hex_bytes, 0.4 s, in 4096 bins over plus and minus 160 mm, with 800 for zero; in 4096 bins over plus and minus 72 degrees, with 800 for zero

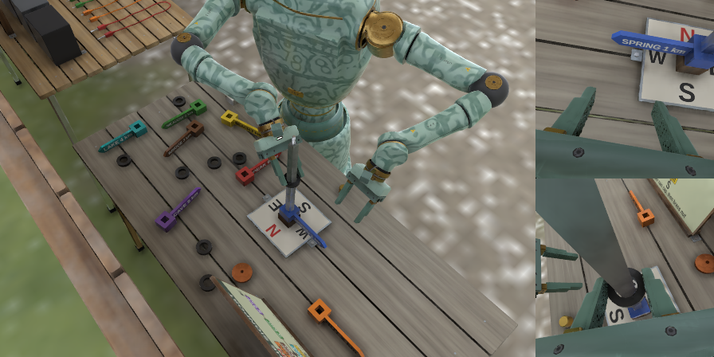R 54 942 684, 37 67 -64, -87 0 -50, 41. L 218 1070 663, -47 79 -39, -60 4 80, 68. Base. Camera 1871, -1 81 58, 100 1 0

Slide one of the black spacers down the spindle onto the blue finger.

4707F9B31800800800B6D800800800800800800619800800800
